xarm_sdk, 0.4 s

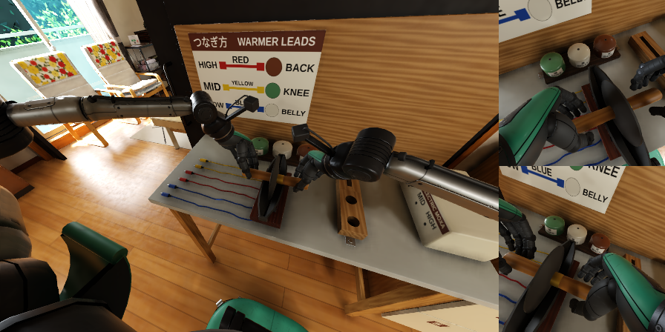R 457 38 105, -12 36 -93, 99 7 -10, 41, tips 15 19 124, 21 75 125, 4 75 125, -13 75 122, -28 77 109. L 451 174 106, -34 -42 -84, -92 -6 40, 37, tips 15 -21 125, 21 -73 126, 4 -73 126, -12 -74 122, -27 -76 110. Base. Camera 140 33 465, 64 30 -71, 38 -92 -5
right.set_servo_cartesian([457.3, 38.3, 105.4, -173.6, -21.2, 91.7])
right.set_gripper_position(360)
right.move_thumb(15.0, 19.1, 124.0)
right.move_index(20.6, 74.5, 125.4)
right.move_middle(3.7, 75.0, 125.3)
right.move_ring(-12.9, 75.5, 121.7)
right.move_little(-27.5, 77.1, 109.2)
left.set_servo_cartesian([450.6, 174.3, 106.2, 154.6, -21.4, -76.7])
left.set_gripper_position(330)
left.move_thumb(14.8, -20.6, 124.8)
left.move_index(21.3, -72.7, 125.8)
left.move_middle(4.0, -72.9, 125.9)
left.move_ring(-12.5, -73.6, 122.0)
left.move_little(-27.2, -75.6, 109.7)
base.move(0.0, 0.0, 0.0)

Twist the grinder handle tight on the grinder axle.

right.set_servo_cartesian([456.9, 12.4, 154.0, -173.6, -21.2, 91.7])
right.set_gripper_position(449)
right.move_thumb(15.1, 13.7, 124.0)
right.move_index(20.4, 79.5, 125.4)
right.move_middle(3.7, 79.0, 125.3)
right.move_ring(-12.9, 80.3, 121.6)
right.move_little(-27.4, 81.5, 109.1)
left.set_servo_cartesian([460.8, 202.6, 148.4, 154.6, -21.4, -76.7])
left.set_gripper_position(438)
left.move_thumb(14.8, -14.7, 124.8)
left.move_index(21.5, -79.4, 125.8)
left.move_middle(4.0, -79.6, 124.9)
left.move_ring(-12.5, -79.5, 121.9)
left.move_little(-27.2, -82.2, 109.5)
base.move(0.0, 0.1, 0.0)
